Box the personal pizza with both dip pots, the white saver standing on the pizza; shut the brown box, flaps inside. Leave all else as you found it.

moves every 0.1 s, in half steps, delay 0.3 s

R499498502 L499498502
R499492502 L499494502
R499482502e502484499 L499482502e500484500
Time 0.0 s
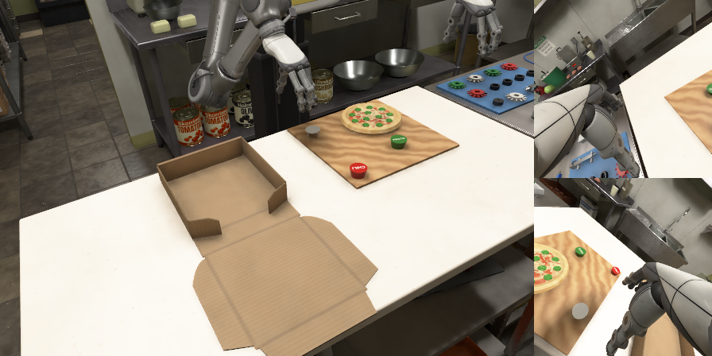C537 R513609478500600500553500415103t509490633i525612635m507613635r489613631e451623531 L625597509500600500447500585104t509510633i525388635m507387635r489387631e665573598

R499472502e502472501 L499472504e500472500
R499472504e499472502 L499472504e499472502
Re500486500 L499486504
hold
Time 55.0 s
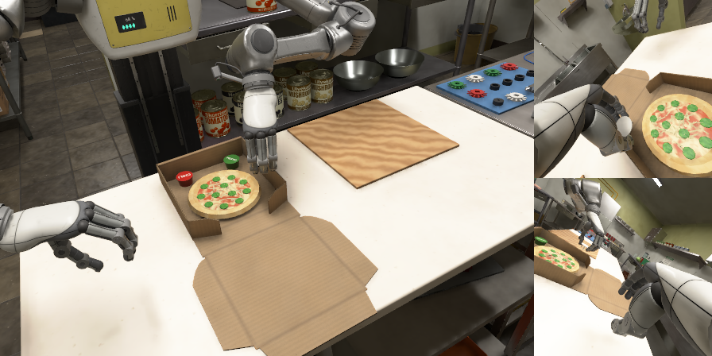C537 R433614359542591509588457519047t513519634i525583635m506582635r489583631e332573411 L490621426500600501495499600033t515474634i525425635m506425635r489424631e551582514

hold
hold
R512502501502502492500 L489500504
R529508498502502484500 L476502507500498500500
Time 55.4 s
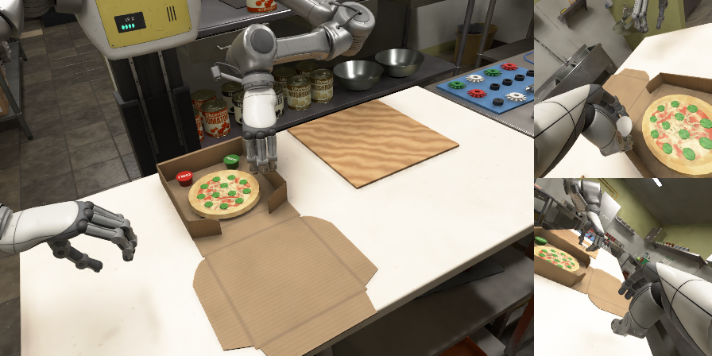C537 R433614359541591509588458519047t513519634i525583635m506582635r489583631e332573411 L490620426500600501495499600033t515474634i525425635m506425635r489424631e551582514

R552518497505504470500 L457506509500496500500
R571524493507508459500 L442508512498496500500
R584532492509510453500 L431512513498494500500
R586536493507510452500 L431516515500494502500
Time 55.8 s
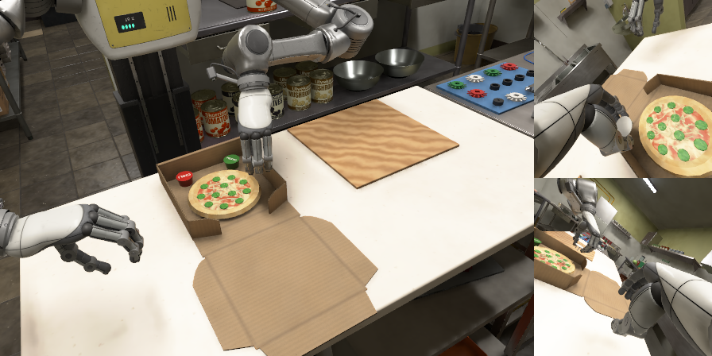C537 R441616359555583511581444516047t513519634i525583635m506583635r489583631e336579412 L483621427500600501493499600033t515474634i525425635m506425635r489424631e548585511

R573542496505508460500 L442526512500496502500
R551546499505506470500 L459536509
R528544502502504484500 L478542507e481522502
R513544505501502494500 L490544506500498500500e492516510
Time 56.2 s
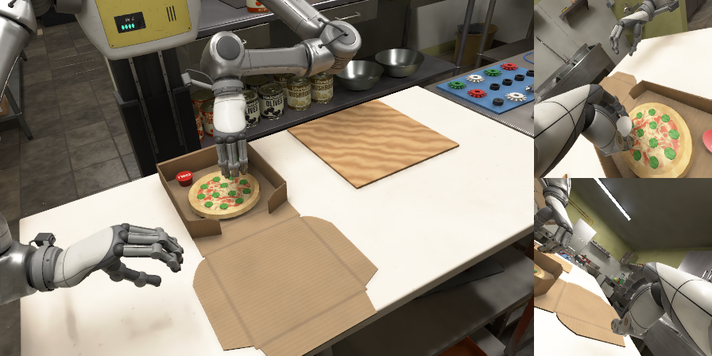C537 R457623356577563511563423509047t513519634i525583635m506583635r489583631e355595416 L471625429500600500490500600033t515474634i525425635m506425635r489424631e539593506

R503532503 L499536504
R500522502 L500526502
R500510502 L500516502
R500504502 L500510502
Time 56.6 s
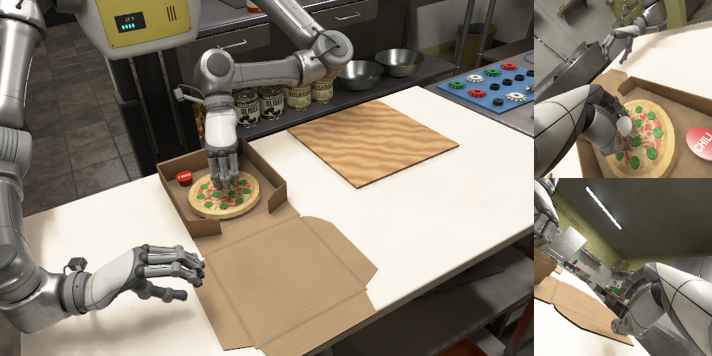C537 R461632356581557510557418507047t513519634i525583635m506583635r489583631e365598418 L469634429500600500489500599033t515474634i525425635m506425635r489424631e536597508

R500500502
hold
hold
hold
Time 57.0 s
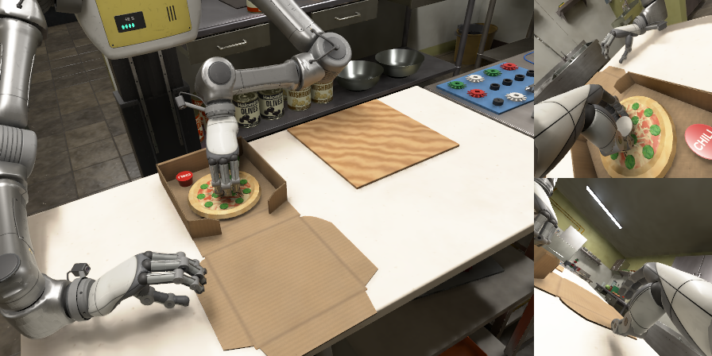C537 R461634356581557510557418507047t513519634i525583635m506583635r489583631e366597418 L468637429500600500489500599033t515474634i525425635m506425635r489424631e536598509

L502498502t499503500i500497500m500497500r500497500
Lt499507500i500493500m500493500r500493500
Lt499508500i500492500m500492500r500492500
hold
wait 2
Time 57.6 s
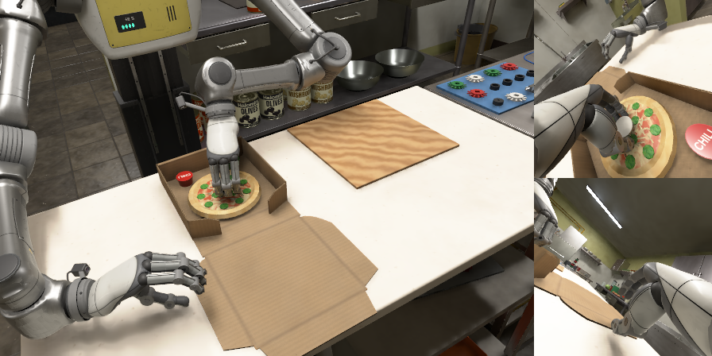C537 R461634356581557510557418507047t513519634i525583635m506583635r489583631e366597418 L469637429500600500489500599046t514480634i525418635m506418635r489417631e536598509

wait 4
L500486502
L500472502
L500456502
L500448498
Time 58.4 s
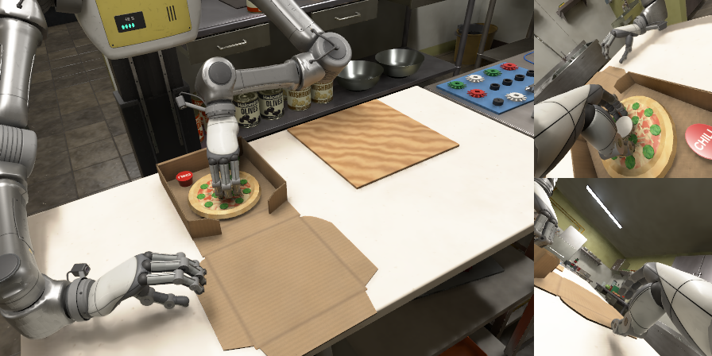C537 R461634356581557510557418507047t513519634i525583635m506583635r489583631e366597418 L469636429500600500489500599049t513482634i525416635m506416635r489416631e536598508

L497454479
L494466456
L489482430e482474443
L489492413
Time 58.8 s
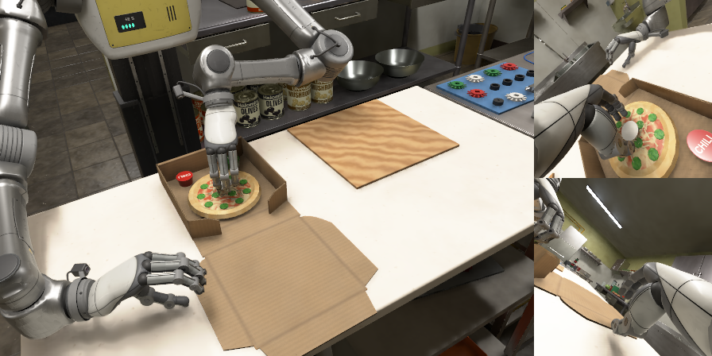C537 R461634356581557510557418507047t513519634i525583635m506583635r489583631e366597418 L469627428500600500489500599049t513482634i525416635m506416635r489416631e536595504

L486496405
L488498409
L490506424
L492520445
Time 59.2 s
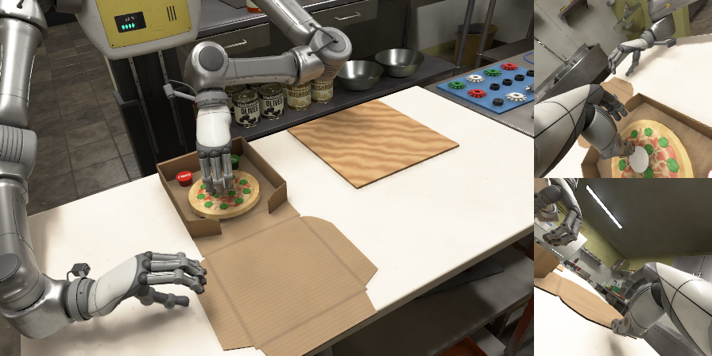C537 R461634356581558510557418507047t513519634i525583635m506583635r489583631e366598418 L466625410500600501489499599049t513482634i525416635m506416635r489416631e531590492

L496536470
L500546490
L502544502e495516511
L501532504
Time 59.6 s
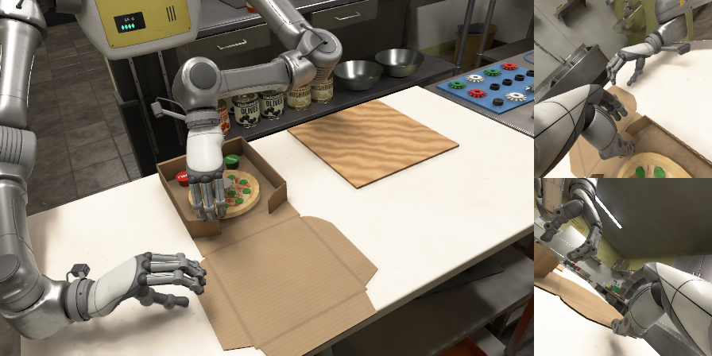C537 R461634356581557510557418507047t513519634i525583635m506583635r489583631e366598418 L464627398500600501489499599049t513482634i525416635m506416635r489416631e524589485

L501516504
hold
hold
L502498502
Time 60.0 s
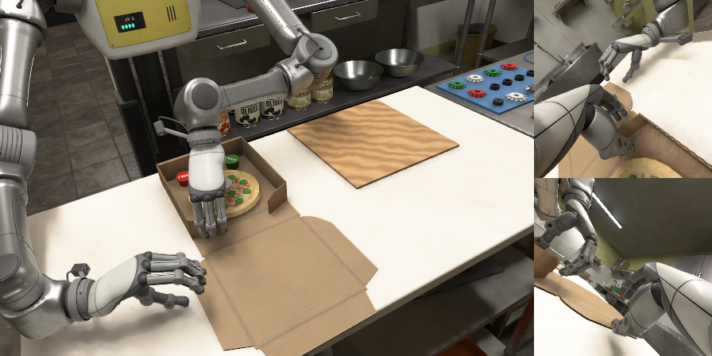C537 R461634356581557510557418507047t513519634i525583635m506583635r489583631e366598418 L464636397500600500489500599049t513482634i525416635m506416635r489416631e524592487

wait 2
Lt501494500i500503500m500503500r500504500
Lt501493500i500505500m500505500r500505500
Lt501493500r500505500
Lt501495500i500505500m500505500r500505500
Lt501496500i500505500m500505500r500505500
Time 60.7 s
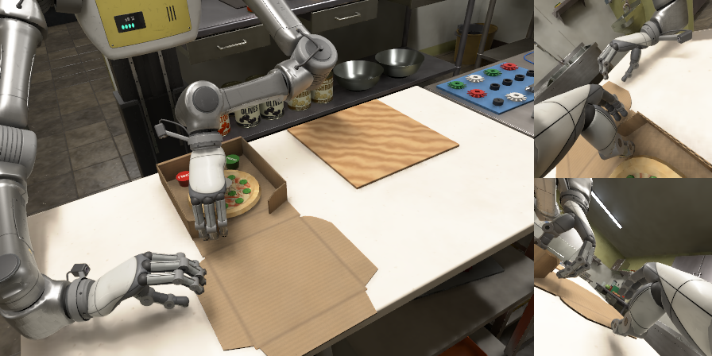C537 R461634356581557510557418507047t513519634i525583635m506583635r489583631e366598418 L464636397500600500489500599043t514478634i525419635m506419635r489419631e524592487

Lt501496500i500505500m500505500r500505500
Lt501496500i500505500m500505500r500505500
Lt501496500i500505500m500505500r500505500
Lt501496500i500505500m500505500r500505500
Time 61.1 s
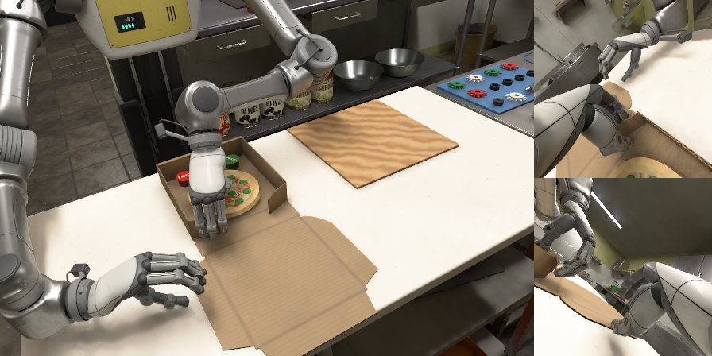C537 R461634356581557510557418507047t513519634i525583635m506583635r489583631e366598418 L464636397500600500489500599031t515472634i525425635m506425635r489425631e524592487

Lt501496500i500505500m500505500r500505500
Lt501496500i500505500m500505500r500505500
Lt501496500i500505500m500505500r500505500
Lt501496500i500505500m500505500r500505500
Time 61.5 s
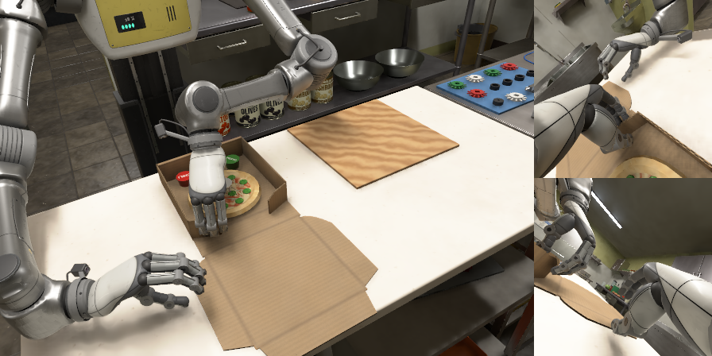C537 R461634356581557510557418507047t513519634i525583635m506583635r489583631e366598418 L464636397500600500489500599020t516467634i525431635m506431635r489431631e524592487

Lt501496500i500505500m500505500r500505500
Lt501496500i500505500m500505500r500505500
Lt501496500i500505500m500505500r500506500
Lt501496500i500505500m500505500r500506500
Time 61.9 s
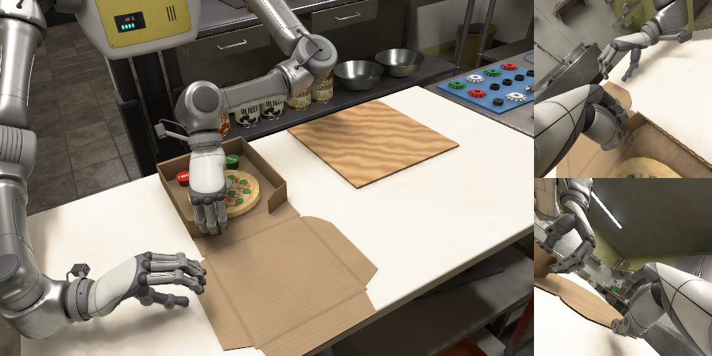C537 R461634356581557510557418507047t513519634i525583635m506583635r489583631e366598418 L464636397500600500489500599009t516463634i525437635m506437635r489437632e524592487

Lt501496500i500506500m500505500
L499496504t500499500i500501500m500501500
L498490508t501490496i498506497m500502498r500504500
L495482511t502479491i497511494m500504497
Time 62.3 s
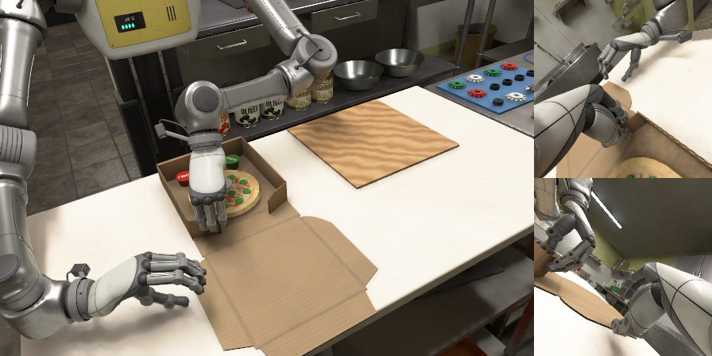C537 R461634356581557510557418507047t513519634i525583635m506583635r489583631e366597418 L464636397500600500489500599001t517459635i525441636m506442636r489443632e524592487

L492472517t503472487i497516492m500507496
L492466519t503475488
L492464519t502475489i497516493m499508496
L492470517t502476489
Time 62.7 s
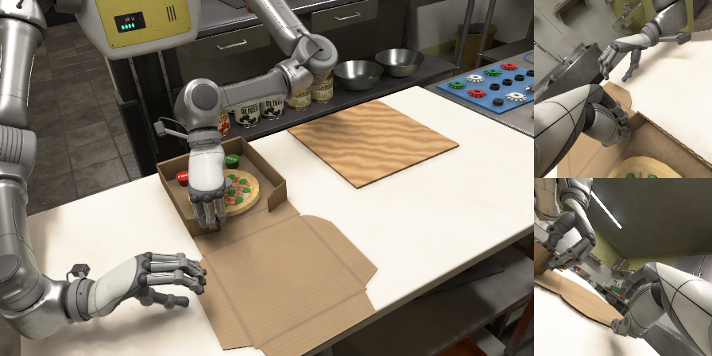C537 R461634356581557510557418507047t513519634i525583635m506583635r489583631e366598418 L463633399500600500489500599000t517456633i525442635m507443635r489447632e524592487

L493476515t502475489i495514494m499510495
L498484510t503475489
Lt503475489
Lt503475489
